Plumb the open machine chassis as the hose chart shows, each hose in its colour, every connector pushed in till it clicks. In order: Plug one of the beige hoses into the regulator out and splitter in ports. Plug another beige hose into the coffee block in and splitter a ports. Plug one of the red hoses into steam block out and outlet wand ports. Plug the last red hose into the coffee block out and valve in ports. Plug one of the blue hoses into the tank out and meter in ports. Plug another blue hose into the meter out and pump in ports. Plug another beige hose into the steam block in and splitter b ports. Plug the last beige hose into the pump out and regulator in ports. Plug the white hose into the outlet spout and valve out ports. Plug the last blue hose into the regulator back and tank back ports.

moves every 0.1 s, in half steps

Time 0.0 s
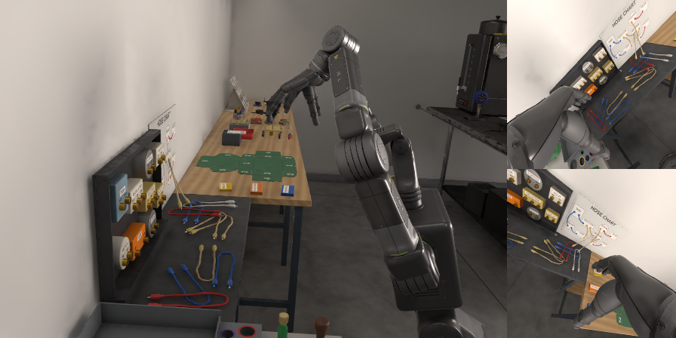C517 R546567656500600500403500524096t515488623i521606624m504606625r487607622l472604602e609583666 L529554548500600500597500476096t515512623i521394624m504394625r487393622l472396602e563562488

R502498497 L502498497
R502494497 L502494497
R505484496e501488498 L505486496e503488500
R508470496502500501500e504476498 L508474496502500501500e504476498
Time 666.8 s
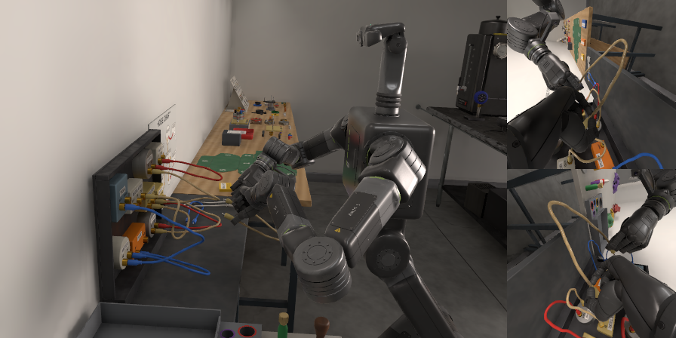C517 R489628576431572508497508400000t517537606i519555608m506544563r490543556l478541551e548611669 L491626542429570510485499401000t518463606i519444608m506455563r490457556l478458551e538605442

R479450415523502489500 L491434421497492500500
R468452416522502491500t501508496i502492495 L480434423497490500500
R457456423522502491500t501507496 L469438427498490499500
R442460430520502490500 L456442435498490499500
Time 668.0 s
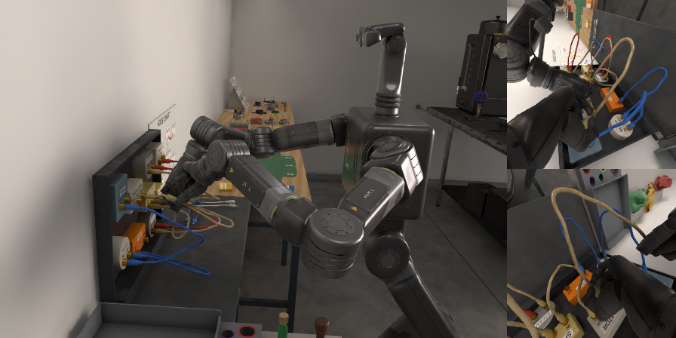C517 R447615541446572543498550414000t518537606i519555608m506544563r490543556l478541551e508586607 L456602508429570495503495400000t518463606i519444608m506455563r490457556l478458551e540586433

R443514493510502497500e497456450 L455502494
R470506500e499474472 L477500498
hold
Rt502513493i503487492m500501499
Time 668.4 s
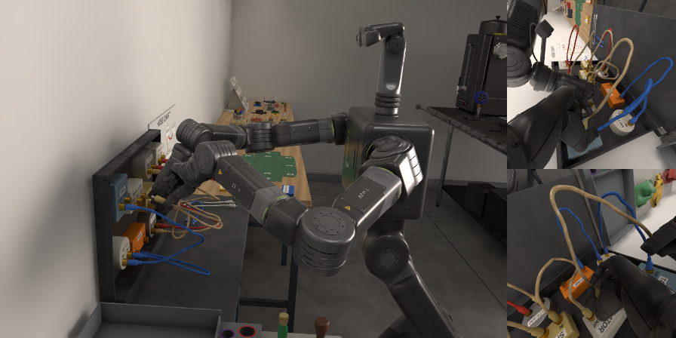C517 R442617540447571546498553415000t518537606i519555608m506545563r490543556l478541551e508580601 L451602507428570494503495400000t518463606i519444608m506455563r490457556l478458551e537586435

R502498504t501509496i502491495l500501500
R500500503t501507497i502493496
hold
L500498503
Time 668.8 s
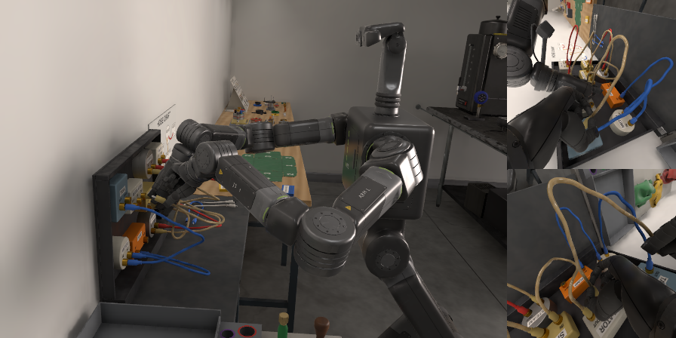C517 R442617540447571546498553415000t518537606i521555608m506545562r490543555l478542551e508580601 L451602507428569494503495400000t518463606i519444608m506455563r490457556l478458551e537586435

R502498504 L502498504
L504498505
R502498504
hold
hold
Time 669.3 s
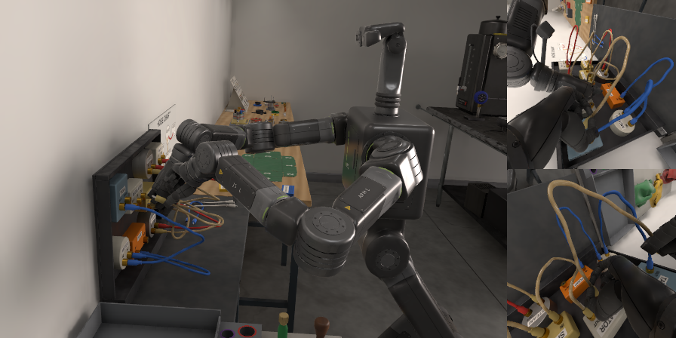C517 R441617541447571546498553415000t518537606i520555608m506545562r490543555l478542551e508580601 L451602508428569494503495400000t518463606i519444608m506455563r490457556l478458551e537587435

R499492502
R494488501e499482494
R490488500e499476492
R489490502e500480493
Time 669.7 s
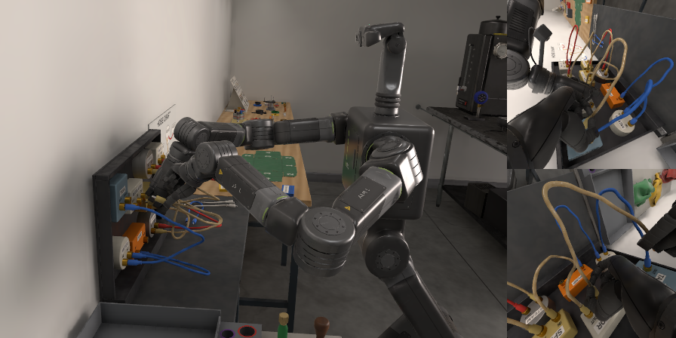C517 R440616540447571546498553415000t518537606i520555608m506545562r490543555l478542551e507578600 L451603508428569494503495400000t518463606i519444608m506455563r490457556l478458551e537587435

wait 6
R503496502
hold
hold
R500496503500498503500
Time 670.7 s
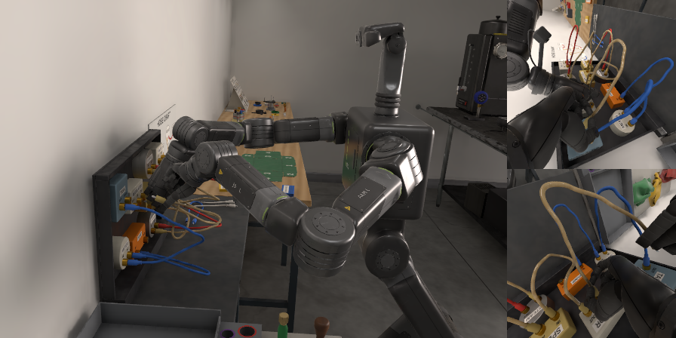C517 R439615540447571546498553415000t518537606i520555608m506545562r490543555l478542551e507576600 L451602508428569494503495400000t518463606i519444608m506455563r490457556l478458551e537587435

R496496502e500490497
R493498502e499484494
R494498501e501482496
R496498502500498503500e500490497
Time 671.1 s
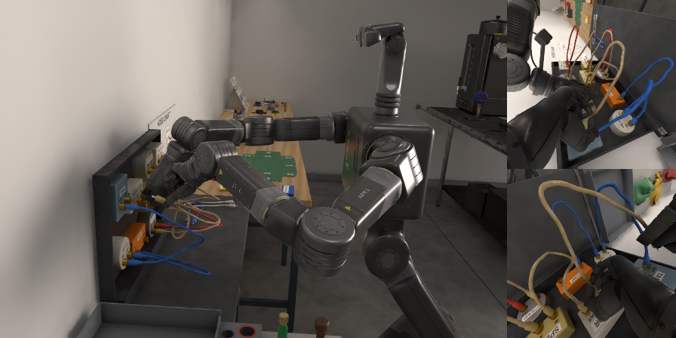C517 R438615540446571546498553415000t518537606i520555608m506545562r490543555l478542551e507574600 L451602508428569494503495400000t518463606i519444608m506455563r490457556l478458551e537587435

R496498502500496507500t501508496i500491495e500494507
R496498502499492514500t501510495i500490494e497492520
R496498502500490517500t501511494i501488493e497486525
R495498504500492513500t501513493i503487492
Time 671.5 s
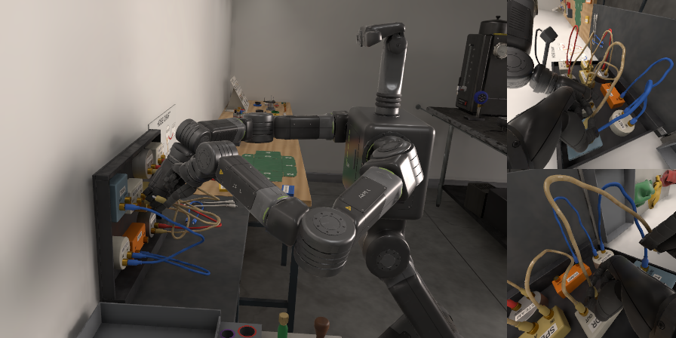C517 R437615540438566543498553415000t518537606i519555608m506545562r490543555l478542551e507572603 L451602508428569494503495400000t518463606i519444608m506455563r490457556l478458551e537587435

Rt501515492i503486491
Rt501516491i503484490
hold
hold
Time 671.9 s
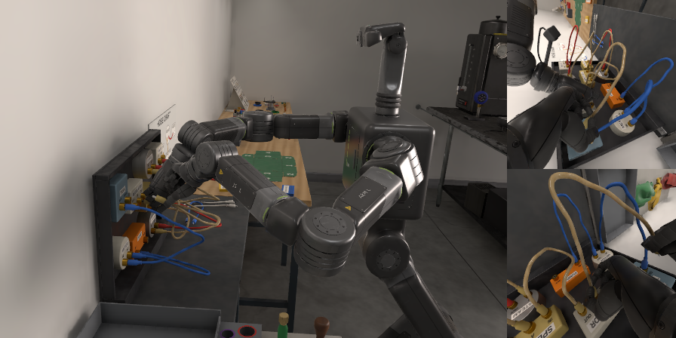C517 R437615540436565542498553415000t519537606i519555608m506545562r490543555l478542551e507572604 L451602508428569494503495400000t518463606i519444608m506455563r490457556l478458551e537587435

hold
hold
hold
hold
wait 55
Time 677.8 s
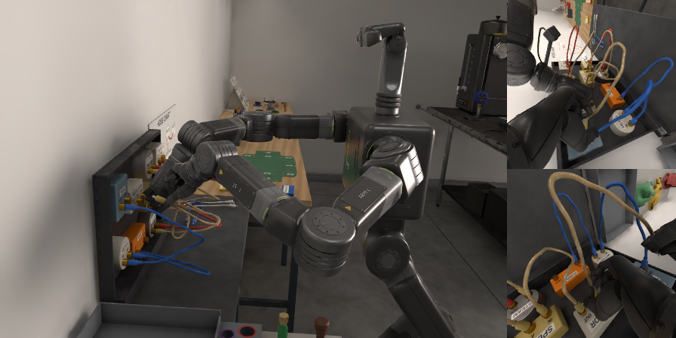C517 R437615540436565542498553415000t519537606i520555608m506545562r490543555l478542551e507572604 L451602508428569494503495400000t518463606i519444608m506455563r490457556l478458551e537587435

R492498507499500504500t501518489i503483488m500500501
R487498510500498507500t502521487i504481486
R482498514500498507500t502521486i504480485
R479496515501498506500
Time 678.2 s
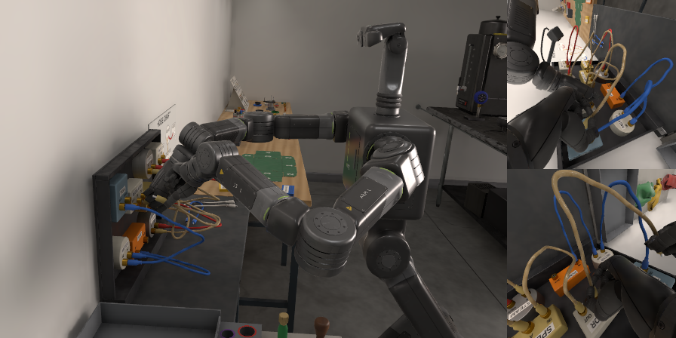C517 R436616540434563541498553415000t519537606i519555608m506545563r490543555l478542551e506572605 L451602508428569494503495400000t518463606i519444608m506455563r490457556l478458551e537587435

R479494515
hold
hold
hold
R472492514499502504500
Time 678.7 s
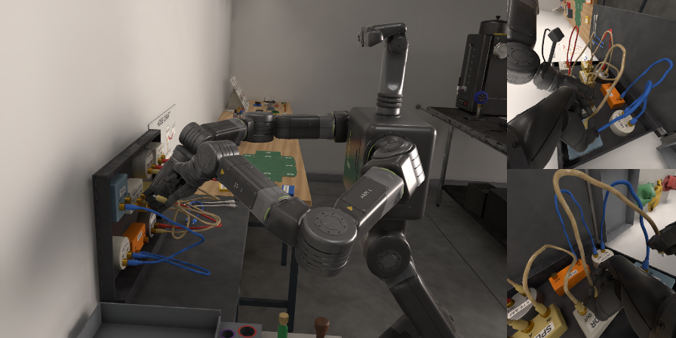C517 R436616540433562540499553415000t519537606i519555608m506545563r490543555l478542551e507572606 L452602508428569494503495400000t518463606i519444608m506455563r490457556l478458551e537587435

R464492518
R460492520
R461490519
R464488515t502519490i504481489
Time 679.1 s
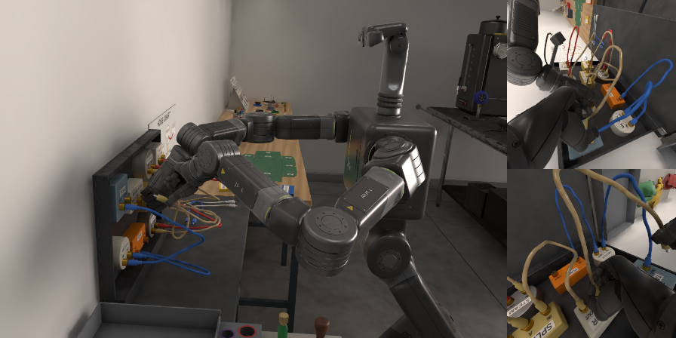C517 R434616541433562540499553415000t519539602i520554605m506545563r490543555l478542551e507573605 L452602508428569494503495400000t518463606i519444608m506455563r490457556l478458551e537587435

R468486513
R478488506
R486488502
R494490498
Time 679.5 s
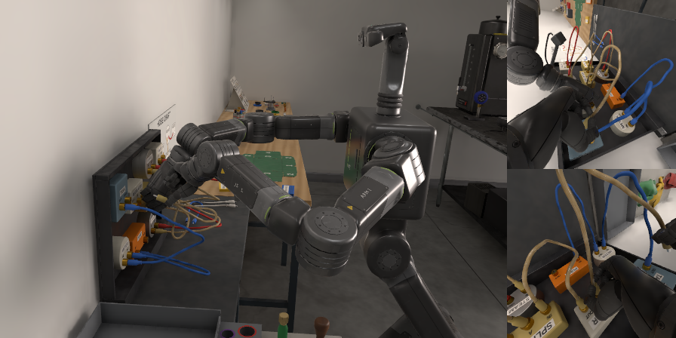C517 R434616541432562541498553416000t519540602i519553605m506545563r490543555l478542551e507573605 L452602508428569494503495400000t518463606i519444608m506455563r490457556l478458551e537587435

R500490497
R498490499
hold
R497492500
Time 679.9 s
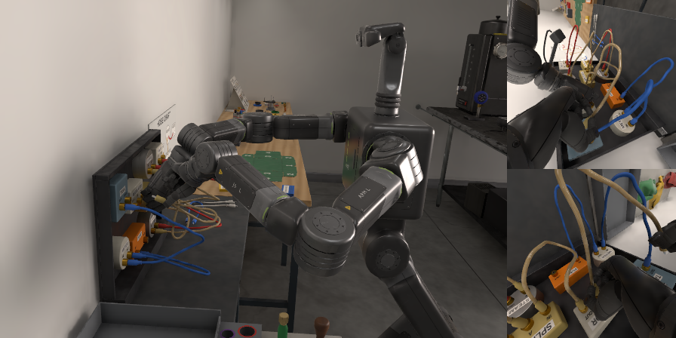C517 R434616541433561541497553416000t519539604i519553606m506545563r490543555l478542551e506573606 L451602508428569494503495400000t518463606i519444608m506455563r490457556l478458551e537587435

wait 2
Rt501517490i503484490m500499501r500500501l501499501
Rt500506497i501495497m500498503r500498504l500500502
Rt499493502i499508501m500499508r500498507l501497505
Rt499489504i498513502m500498508r500498508l501497506
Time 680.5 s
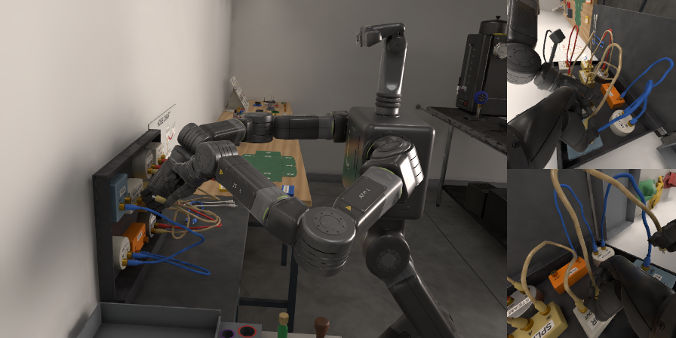C517 R434616541432561541497553415000t518536605i519558606m506543569r490541561l478540555e506573606 L451602508428569494503495400000t518463606i519444608m506455563r490457556l478458551e537587435

Rt499487504i498513501m500500504l501498506
Rt499493501m500500502r500499503
Rt499498499i499502500m500501503r500500502
Ri500499500r500500501
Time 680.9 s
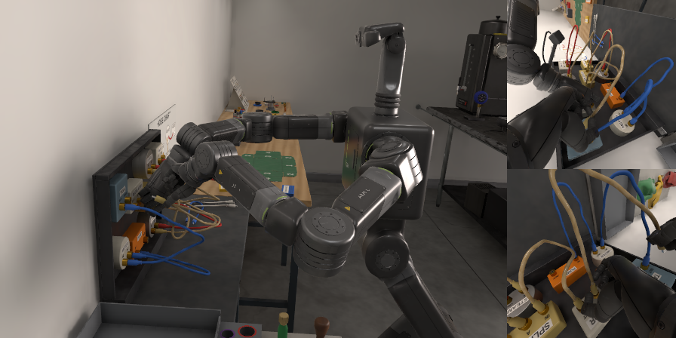C517 R434615541432561541497553415014t517527607i517568607m506543573r490540566l479539559e506573605 L451603508428569494503495400000t518463606i519444608m506455563r490457556l478458551e537587435

R507492500t500501499
R514486495
R524472491499500502500
R533458492496500502500
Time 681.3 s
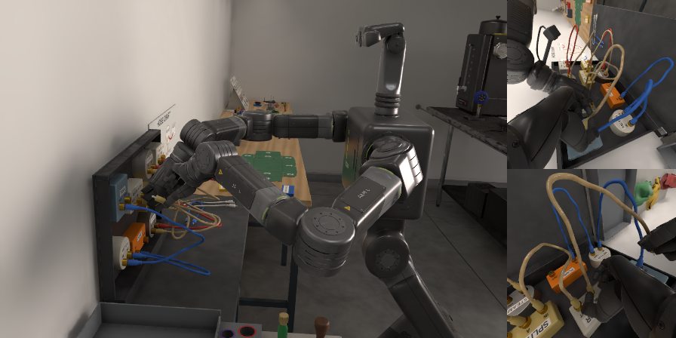C517 R437612539432561541497553415013t517527606i517567607m506544574r490540566l479539559e506571606 L451603508428569494503495400000t518463606i519444608m506455563r490457556l478458551e537587435

R544444508490500500500e498472536
R555436533484500501500
R564436555479498502500 L506498515500502500500
R569444568476498502500 L515500531503504500500
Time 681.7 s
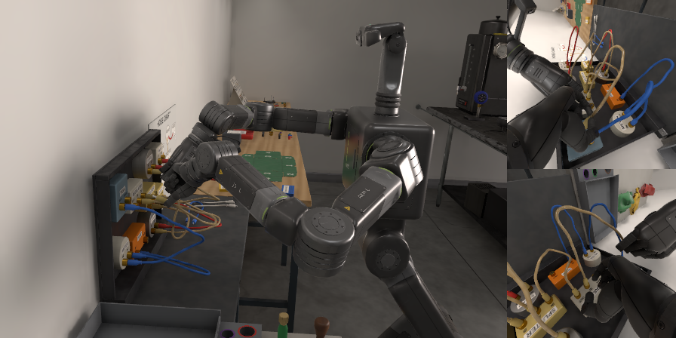C517 R448600545431565532497542409013t517527606i517567607m506544574r490540566l479539559e507567620 L452603509428570495502495400000t518463606i519444608m506455563r490457556l478458551e537587435

R567456577476500502500 L526508549504506501500
R568470583479500502500 L536522562507506500500
R567482584479500502500 L541540563507506500500
R566492589479500502500 L545560553
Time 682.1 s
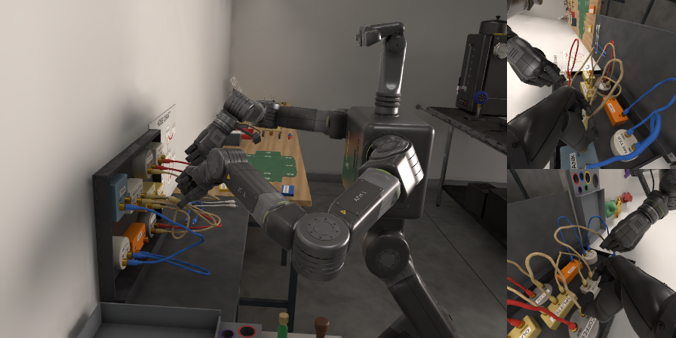C517 R461594562429567521497527404013t517527606i517567607m506544574r490540566l479539559e513569644 L458609521428569501498500400000t518463606i519444608m506455563r490457556l478458551e536590437

R564498592480500500500e566520616 L541576543502504501500
R564502592482500501500 L535584533500504503500
R562502591482500501500 L527590530501504506500
R562506591483500500500 L520590527500504507500
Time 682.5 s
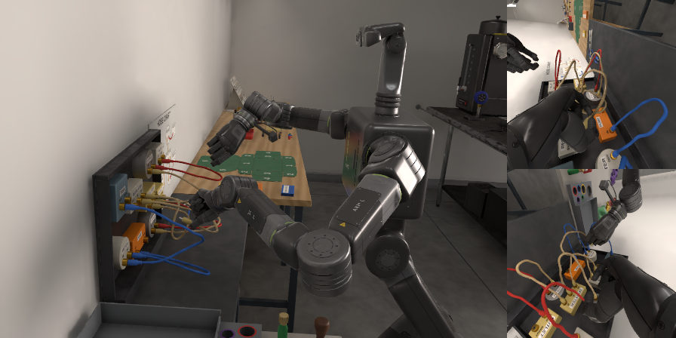C517 R474595580428569512497514401013t517527606i517567607m506544574r490540566l479539559e528574666 L464627528426567503496500400000t518463606i519444608m506455563r490457556l478458551e539599438

R559508591483500500500 L515588534501504508500
R558510590483500500500 L511582543500506510500
R552510578484500501500 L509572559500506510500
R542508564487500500500 L505558574500506510500
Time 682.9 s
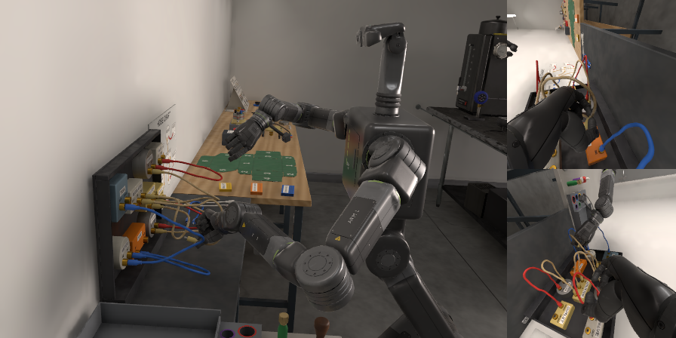C517 R485597597428569504497502400013t517527606i517567607m506544574r490540566l479539559e553576684 L466643539422563506492500400000t518463606i519444608m506455563r490457556l478458551e540611444

R527504540492500501500 L500554577500506510500t501492496i501508496
R511500518 L497562568501504508500t501490495i502509495
L487574550501504506500t501492496i502508496
L472574531t501490495i501509495
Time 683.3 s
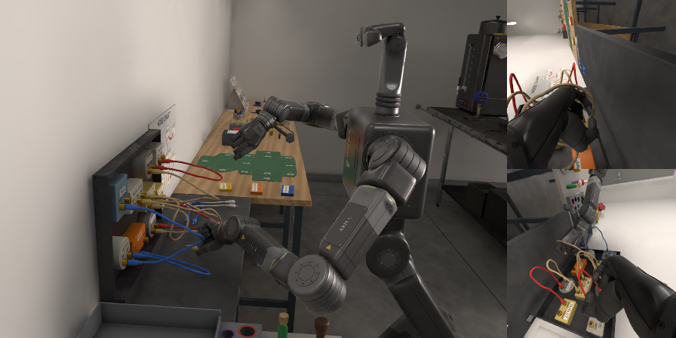C517 R488598601428569502497499400013t517527606i517567607m506544574r490540566l479539559e562575688 L464657552420559509489500401000t518463606i521445608m506455563r490457556l478458551e539622456

L450560517t501489494i500510494
L432532507500498500500t501487493i501512493
L428508499500496500500t501485491i503513491
L441498499500496500500t502484490i503515490
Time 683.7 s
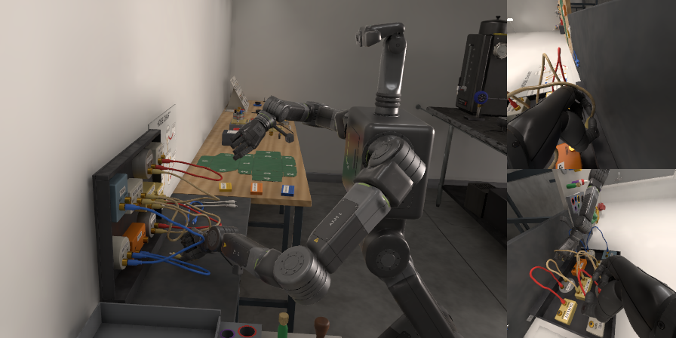C517 R487598601428569502497499400013t517527606i517567607m506544574r490540566l479539559e562575688 L451663553420559508490500400000t518463607i519444608m506455563r490457556l478458551e532621463

L458498499500496500500t501486492i502513492
L472498497t501490495i502509495
L484498498502498501500t500492496i501507496
hold
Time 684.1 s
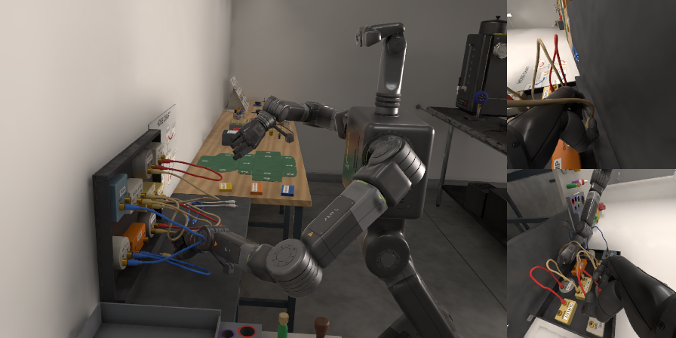C517 R487598601428569502497499400013t517527606i517567607m506544574r490540566l479539559e562575688 L445663553419559507492500400000t518463607i519444608m506455563r490457556l478458551e528619466

hold
hold
hold
hold
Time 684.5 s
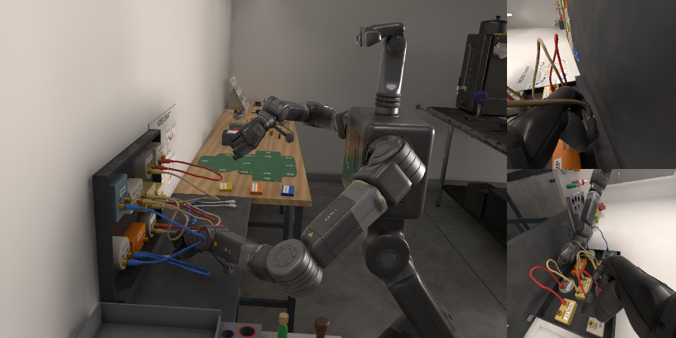C517 R487598601428569502497499400013t517527606i517567607m506544574r490540566l479539559e562575688 L445663553419559507492500400000t518463607i519444608m506455563r490457556l478458551e528619466

R501500496 L501498496
R502500494
L501498496
hold
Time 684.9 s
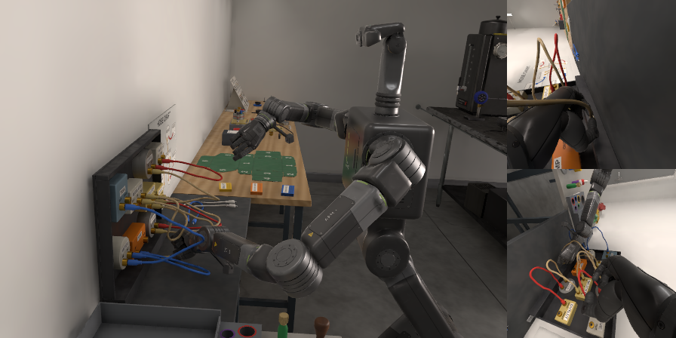C517 R487598600428569502497499400013t517527606i517567607m506544574r490540566l479539559e561575688 L445663553419559507492500400000t518463607i519444608m506455563r490457556l478458551e528619466

hold
hold
L501486498
L501476498
L500464497500498500500
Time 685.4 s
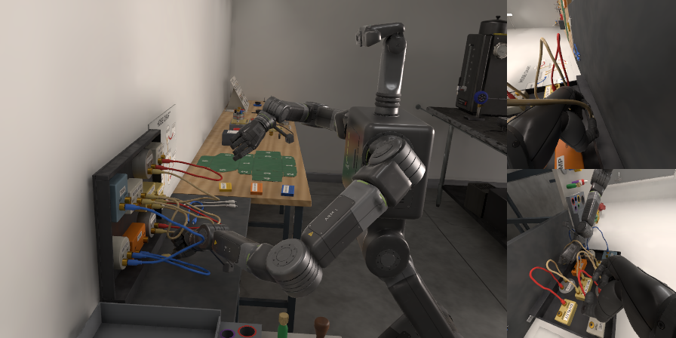C517 R487598600428569502497499400013t517527606i517567607m506544574r490540566l479539559e561575688 L445661553419559507492500400000t518463607i519444608m506455563r490457556l478458551e528618465

L498458499499498502500
L496452499499496502500
L491452498499494502500
L488462499499494502500
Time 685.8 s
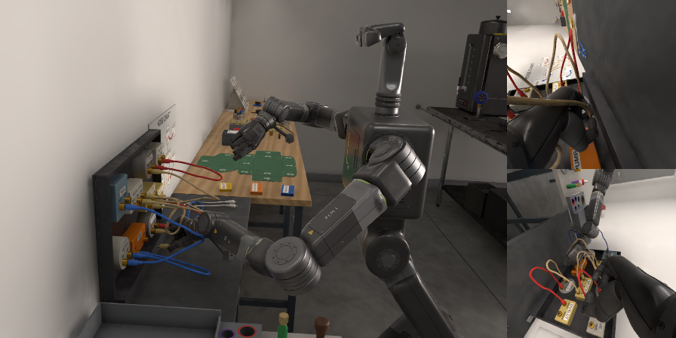C517 R487598600428569502497499400013t517527606i517567607m506544574r490540566l479539559e561575688 L444652552419558504495500400000t518463607i519444608m506455563r490457556l478458551e527616465

L487472500500494503500t501491495i502508495
L486482499t501490494i502510494
L487488498500498500500t501488493i502511493
Lt501487492i502512492
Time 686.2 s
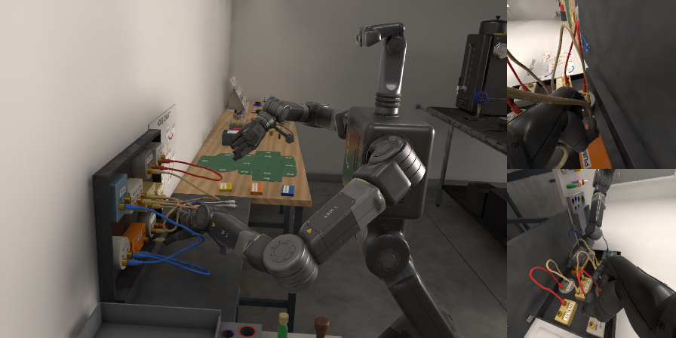C517 R487598600428569502497499400013t517527606i517567607m506544574r490540566l479539559e561575688 L441648552418557502498500400000t518463607i520444608m506455563r490457556l478458551e526615466

Lt501485491i501514491
Lt502484491i499514491
hold
Lt503484490i502515490
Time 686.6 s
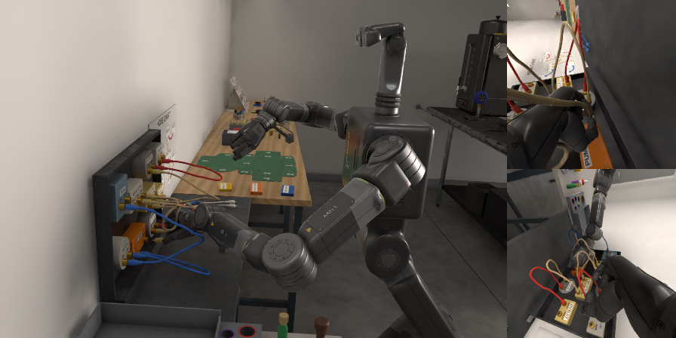C517 R487598600428569502497499400013t517527606i517567607m506544574r490540566l479539559e561575688 L441648552418557502498500400000t517462607i519444608m506455563r490457556l478458551e525615466

hold
hold
L498494499499500504500
L495492496500500507500
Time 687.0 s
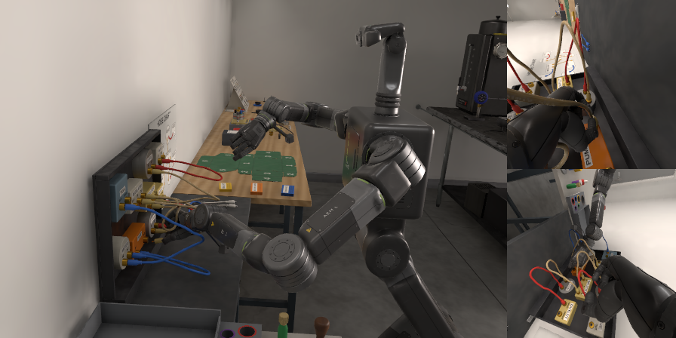C517 R487598600428569502497499400013t517527606i517567607m506544574r490540566l479539559e561575688 L440648552417556502498499400000t517462607i519444608m506455563r490457556l478458551e526615466

L491492498500500507500
L490494497
L493494500
hold
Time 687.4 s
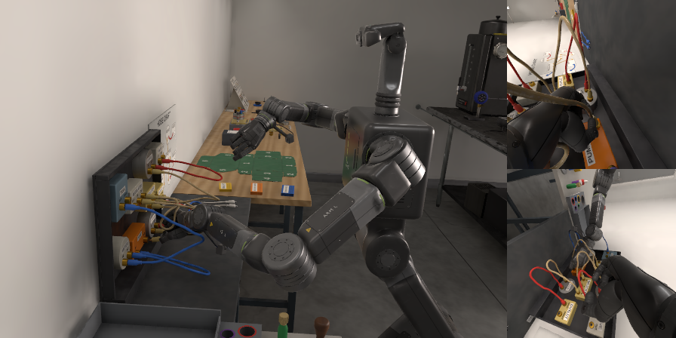C517 R487598600428569502497499400013t517527606i517567607m506544574r490540566l479539559e561575688 L438647552415553502498499400000t517462607i519444608m506455563r490457556l478458551e525615467

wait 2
L498498499
L496500499502500501500
L493500500
L494500498
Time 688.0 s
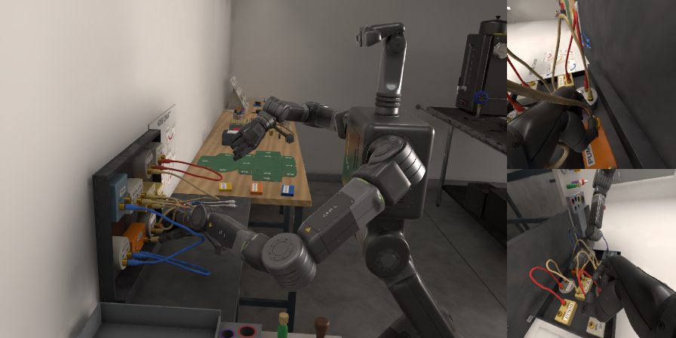C517 R487598600428569502497499400013t517527606i517567607m506544574r490540566l479539559e561575688 L437647552415553502497500400000t517462607i519444608m506455563r490457556l478458551e525615467

L494502498498500499500
L494506498498500496500
L494508498498498493500
R498498499 L494506498499498492500
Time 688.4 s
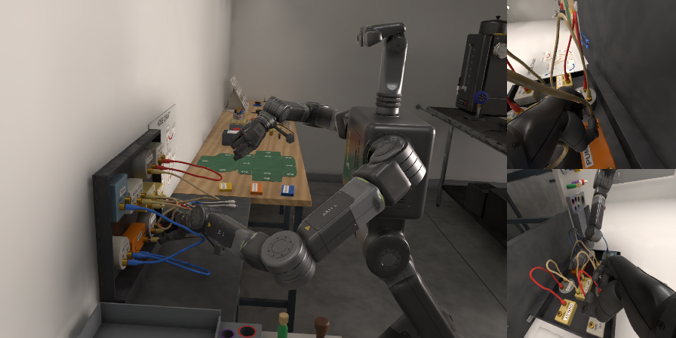C517 R488598600428569502497499400013t517527606i517567607m506544574r490540566l479539559e561575688 L437648552416554502497500400000t517462607i519444608m506455563r490457556l478458551e524615468

L494506498500500493500
L494504498500500493500
hold
hold
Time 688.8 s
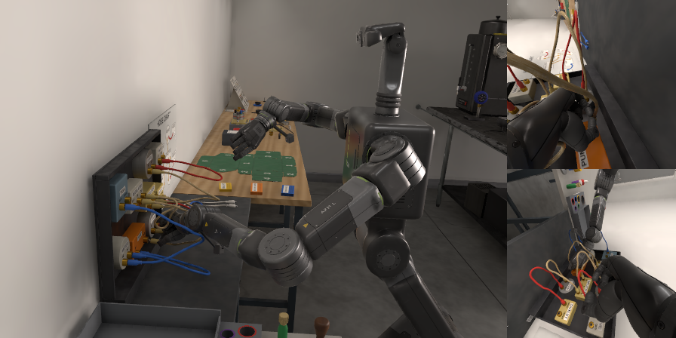C517 R487598600428569502497499400013t517527606i517567607m506544574r490540566l479539559e561575688 L437650552419558502498500400000t518462606i519445608m506455563r490457556l478458551e523613468

L497498498
hold
hold
L497496498499500494500
L497494498500500490500
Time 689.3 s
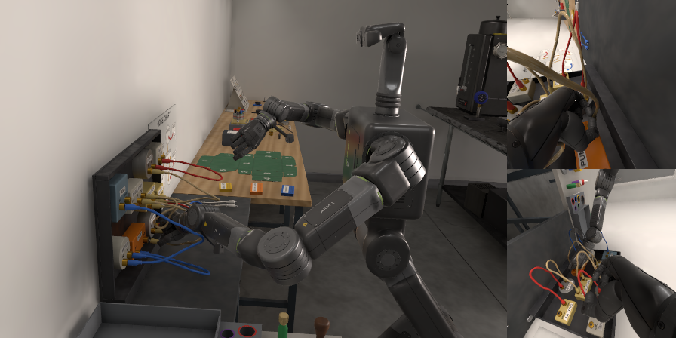C517 R487598600428569502497499400013t517527606i517567607m506544574r490540566l479539559e561575688 L437650552420560502498500400000t518462607i519445608m506455563r490457556l478458551e523613468

L497492498498500489500
L497492498498500489500
L496492499498500489500
L496494499500500490500
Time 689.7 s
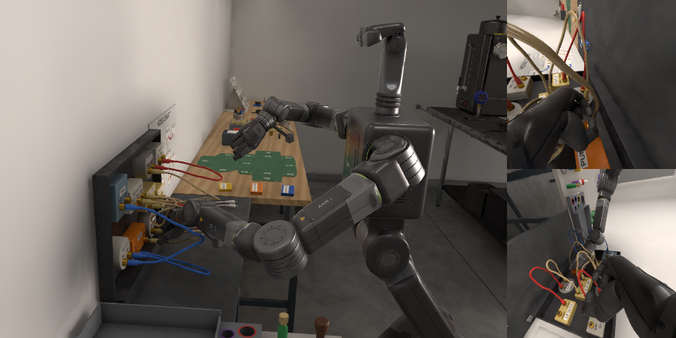C517 R487598600428569502497499400013t517527606i517567607m506544574r490540566l479539559e561575688 L437649552425566501497499400000t518462607i519445608m506455563r490457556l478458551e520609468

L496494499500500493500
L494496498499500494500
hold
hold
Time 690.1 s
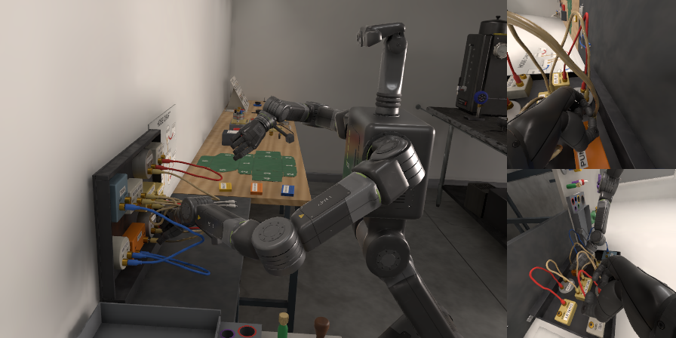C517 R487598600428569502497499400013t517527606i517567607m506544574r490540566l479539559e561575688 L437649552427568502497499400000t518462607i519445608m506455563r490457556l478458551e519607469

L494498498
hold
hold
Lt501487492i502511493
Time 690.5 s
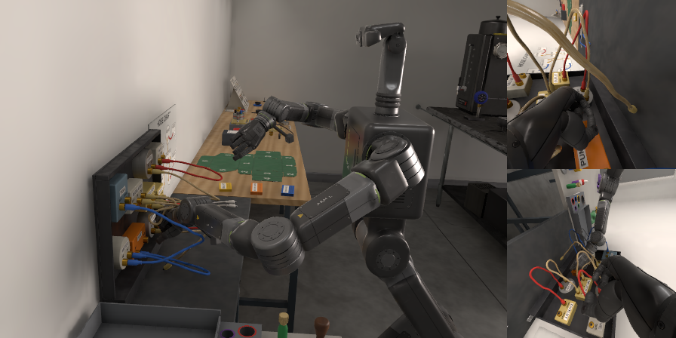C517 R487598600428569502497499400013t517527606i517567607m506544574r490540566l479539559e561575688 L436649552427568502497499400000t518459605i519449606m506455563r490457556l478458551e519607469

L501498498500500500500
hold
Li502512493
Lt501487492
